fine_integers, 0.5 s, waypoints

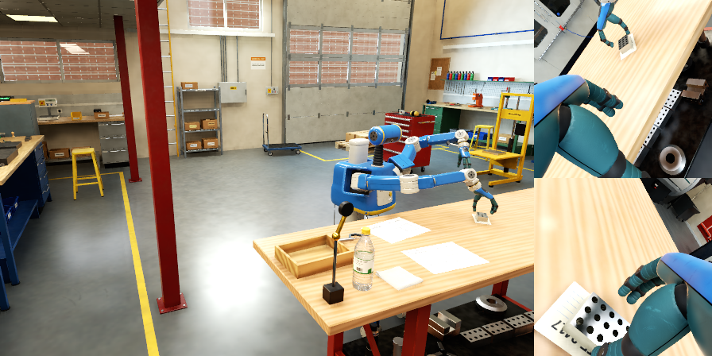R 664 139 55, 1 0 -100, 85 52 1, 67, tips 15 6 125, 21 87 125, 4 87 125. L 353 509 174, 0 0 -100, -77 64 0, 96, tips 15 12 123, 21 -106 124, 4 -106 125. Base. Camera 1472 -1964 798, -77 58 -28, 60 80 0
66367,13920,5510,15349,27334,131,6653,1500,593,12455,2083,8744,12533,450,8749,12531,35263,50924,17429,-13255,28476,-35,9600,1516,1197,12310,2119,-10566,12424,411,-10619,12530,0,0,0

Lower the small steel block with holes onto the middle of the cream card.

63215,7783,12484,15362,27305,169,6649,1506,607,12458,2171,8850,12530,455,8841,12531,35251,50934,17431,-13441,28397,-35,9600,1516,1197,12310,2121,-10566,12424,411,-10619,12530,56,15,1
